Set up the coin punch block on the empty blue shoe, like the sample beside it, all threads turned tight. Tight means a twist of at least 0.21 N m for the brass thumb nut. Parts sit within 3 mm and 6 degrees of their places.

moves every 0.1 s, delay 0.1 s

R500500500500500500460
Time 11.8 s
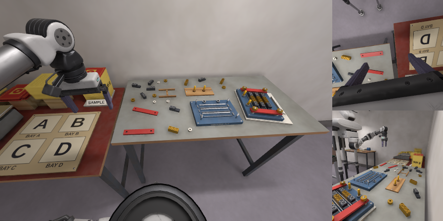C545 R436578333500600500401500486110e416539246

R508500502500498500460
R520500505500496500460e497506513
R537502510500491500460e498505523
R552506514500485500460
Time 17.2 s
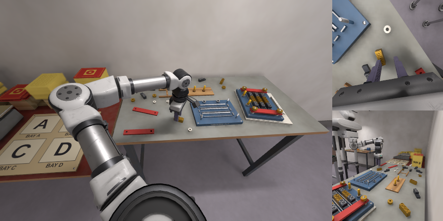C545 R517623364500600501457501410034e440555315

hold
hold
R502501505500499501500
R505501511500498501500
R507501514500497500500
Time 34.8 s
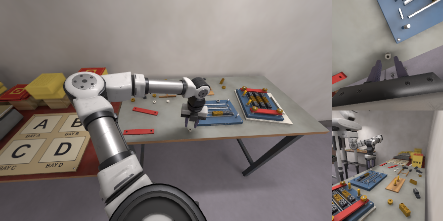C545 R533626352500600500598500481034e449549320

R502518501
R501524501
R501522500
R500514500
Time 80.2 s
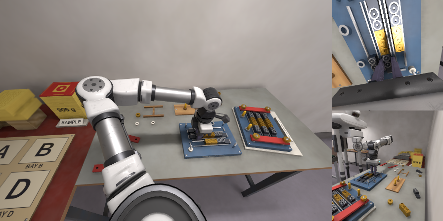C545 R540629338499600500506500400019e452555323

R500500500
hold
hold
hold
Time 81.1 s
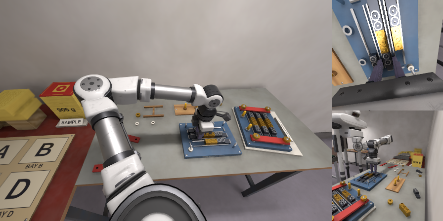C545 R540622338499600500507500400027e450551321

R454479520500483500500
R444491524500479500500
R439499527500476500500
R439500528500475500500
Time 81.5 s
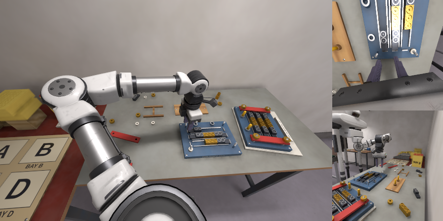C545 R521615347500600500531500405034e436549308

R439500527500475500500
R440502527500476500500
R443511525500477500500
R450520523500480500500
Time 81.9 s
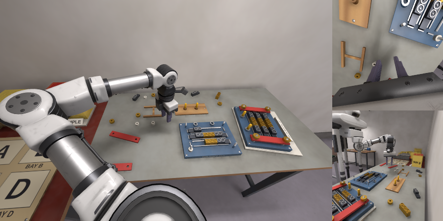C545 R496616358500600500562500421034e427550297

R466527515500485500500
R483527508501491500500
R495517503501496501500
hold
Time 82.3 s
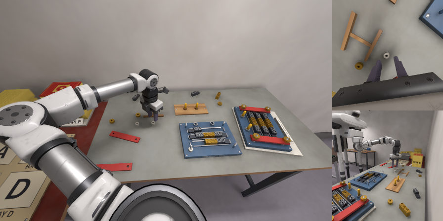C545 R484625363501600500575499434034e424554295

hold
R500500499500500500500
R500502500
R500509500
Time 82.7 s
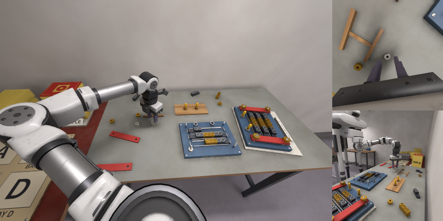C545 R483626363500600500576500435034e424555295

R500517501
R500522501
R500522501
R500514500
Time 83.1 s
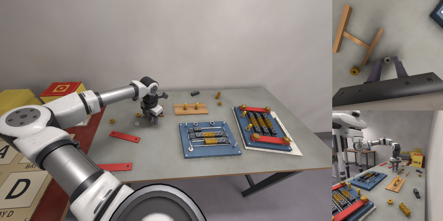C545 R483633364500600500576500435034e424557296

R500505500
hold
R500500500500500500479
hold
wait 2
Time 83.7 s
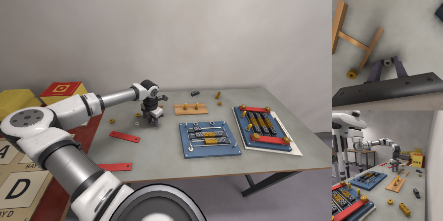C545 R483636364500600500576500435034e424559296

hold
hold
hold
hold
R500489500500500500494
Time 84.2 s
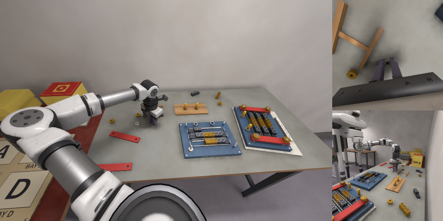C545 R483636364500600500576500435018e424559296

R502476500500499500500e500492497
R508460498500493500500
R518453495500486500500
R535459491499478500500
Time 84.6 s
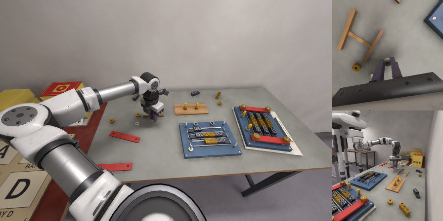C545 R487622363500600501582500442018e425553296

R551473488499473500500
R560488486499470500500e523495528
R562496486500469500500e525501531
R561500486500470500500e530498532
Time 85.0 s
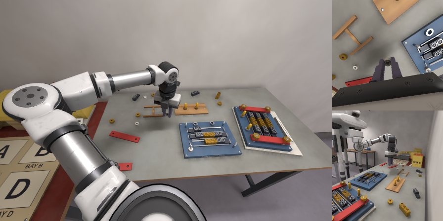C545 R509614358500600500598500479018e434548306

R558502487500474500500e532498531
R542509490500482499500e522512525
R524516494500489499500e512517517
R509513498
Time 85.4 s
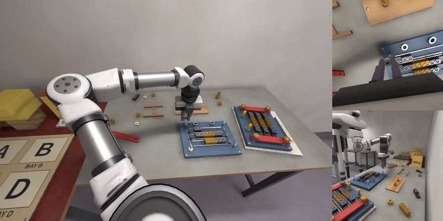C545 R526616354500600500600500505018e443548315

hold
hold
R499500500
hold
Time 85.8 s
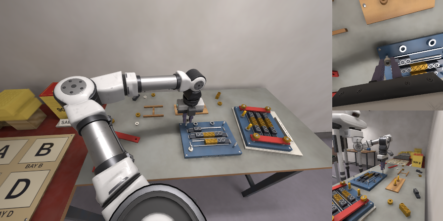C545 R528619353500600500600500507018e444551317

hold
hold
R499502501
R499504501
R499506501
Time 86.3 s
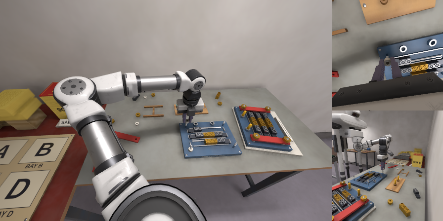C545 R527619354500600500600500507018e444551317

R499508500
R500515500
R500522500
R500523500
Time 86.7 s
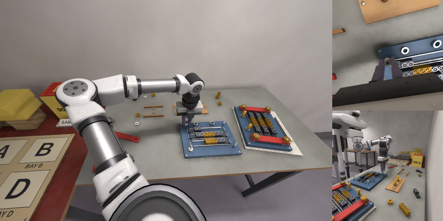C545 R527624354500600500600500507018e444553317

R500519500
R500510500
hold
R500500500
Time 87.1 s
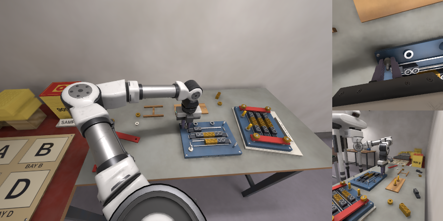C545 R527631354500600500600500507018e444556318

hold
R500500500500499500510
R500500500500499500508
R500500500500500500500
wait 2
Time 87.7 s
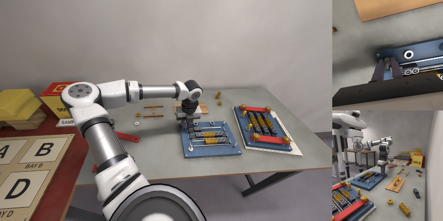C545 R527631354500600500600500508026e444556318

hold
hold
hold
R500487500
R499474501500499500508
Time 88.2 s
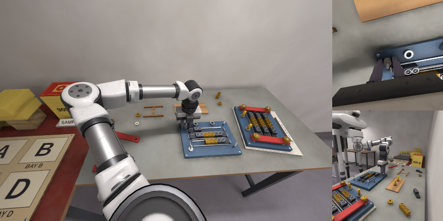C545 R527631354500600500600500507026e444556318

R490463508500491500500
R479462518500481500500
R464473530500469500500
R454489539500460500500
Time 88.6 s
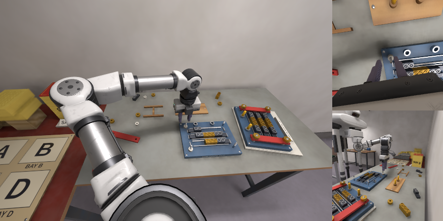C545 R522616358500600500597500525034e441548313

R448499543500454500500
R448501544500451500500e491501492
R449500542500449500500
R452501541500448500500
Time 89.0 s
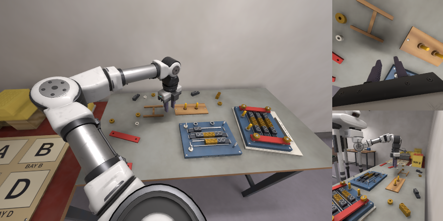C545 R501615376500600500562500579034e438548309

R453501540500448500500
R453500540500448500500
R452500540500448501500
R452500541500448501500
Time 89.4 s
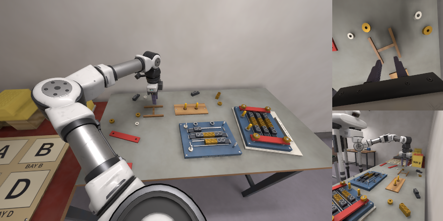C545 R484615390501600500502500600034e439548310

R451501543500449500500
R450502543500450500500
R452510540500455500500
R458519537500461501500
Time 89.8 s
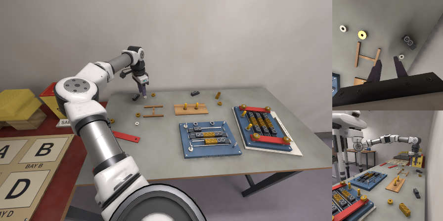C545 R461615409501600500429501571034e447554320

R470527526500470501500
R484529515500479501500
R493521506500489501500
hold
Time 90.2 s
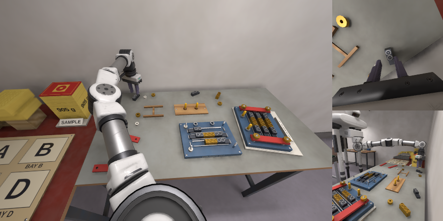C545 R450625418500600500408500538034e455564327

R501502501501499500500
hold
hold
hold
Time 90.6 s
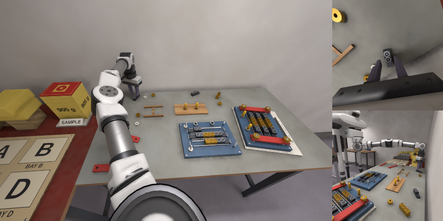C545 R450626418500600500407500536034e455564327

hold
R499506500
R498513500
R498518500
R499516500
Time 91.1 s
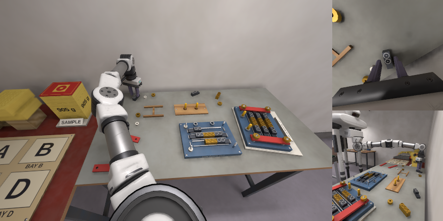C545 R449630418500600500407500537034e454566327

R500510500
hold
hold
R500500500500500500479
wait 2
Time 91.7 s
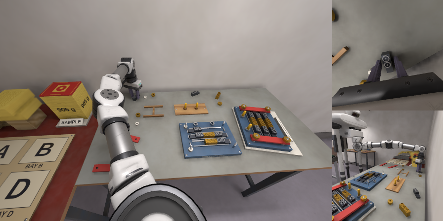C545 R449633418500600500407500537034e454567327

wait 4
R500500500500500500492
hold
hold
R500488500
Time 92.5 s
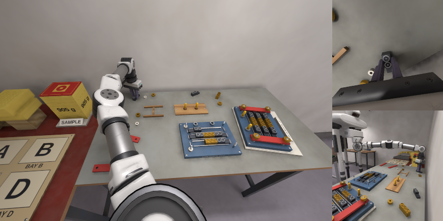C545 R449633418500600500407500537019e454567327

R501474499500502500500
R507457493500515500500
R516450484500529500500
R527458473500540500500
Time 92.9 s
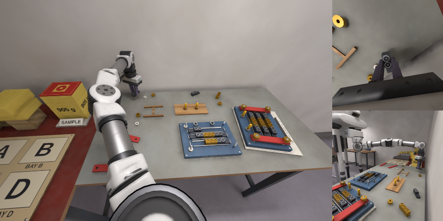C545 R451622416500600500413500549019e453562326

R536473464500545500500
R541489460500549500500
R541495460500551500500
R540499461499552500500
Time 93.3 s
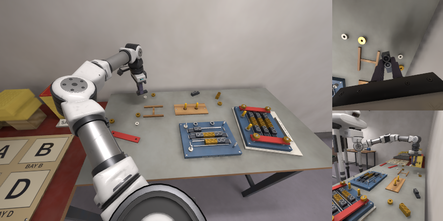C545 R467612400499600501467499594019e441548313

R538499463499551500500
R537500464499551499500e487502488
R536501465500551499500
R535501466500552499500
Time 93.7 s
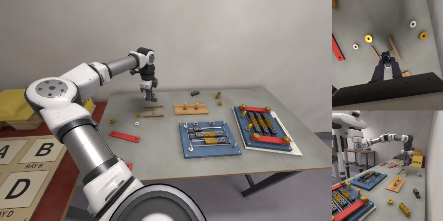C545 R482612386500600500538500593019e436547307

R535500467500552500500
R534499467499551500500
R534499467500551500500
R534500467500551500500
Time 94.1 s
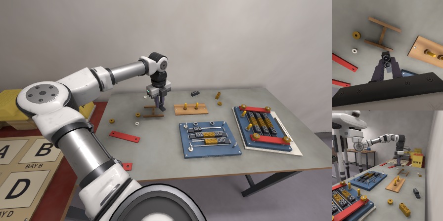C545 R495612374499600500585501552019e434548306

R534500466500551500500
R534500466499551500500
R535499466499551500500
R536500465499551500500
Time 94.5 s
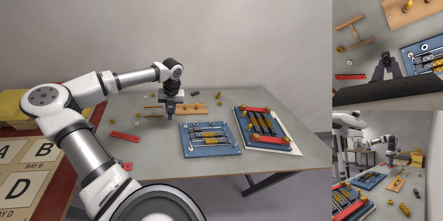C545 R509612360499600500599501483019e434550307

R538500464500550500500
R539500462500550500500
R541499460499551500500e518510520
R543500457499549500500
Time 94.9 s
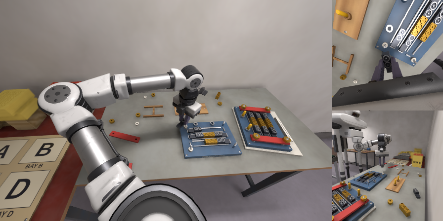C545 R527612343499600501556501417019e440553314

R544501457499546500500
R533507467500534500500
R520514481499521500500
R508513492499510499500
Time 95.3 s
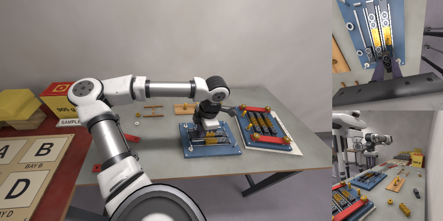C545 R540615330499600500509500400019e449556322

hold
R500500500
hold
hold
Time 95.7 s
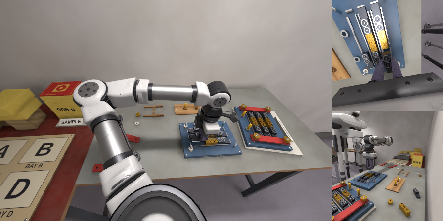C545 R541616329500600500506500400019e450557323

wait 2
R499507500
R499515500500500501500
R499517500
R500514500
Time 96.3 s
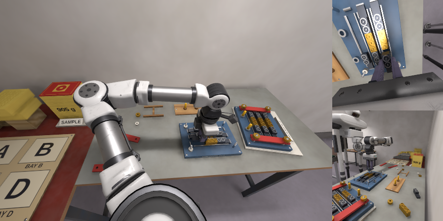C545 R541620329499600500506500400019e450559323

R501512500
R502512500
R502512500
R501511500
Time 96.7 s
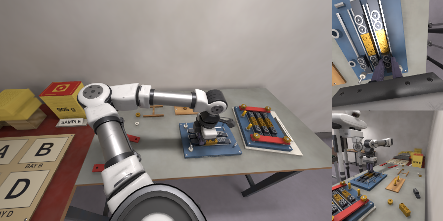C545 R541625329499600500506500400019e450561324

R500506499
R500502499
hold
hold
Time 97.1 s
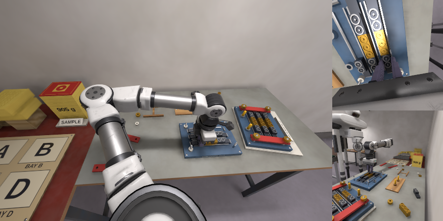C545 R541628329499600500506500400019e451562324

R500501500500500500510
R500501500500500500508
hold
hold
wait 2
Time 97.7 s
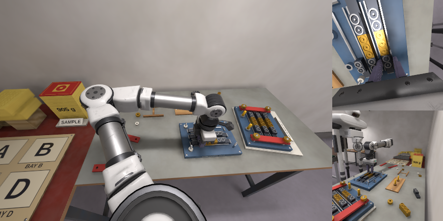C545 R541628329499600500506500400029e451562324

hold
hold
hold
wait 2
R500488500
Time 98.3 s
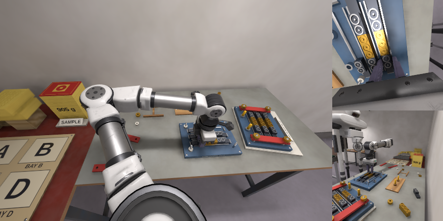C545 R541628329499600500506500400027e451562324

R497475500500500500517
R484467502
R468468503
R451479503
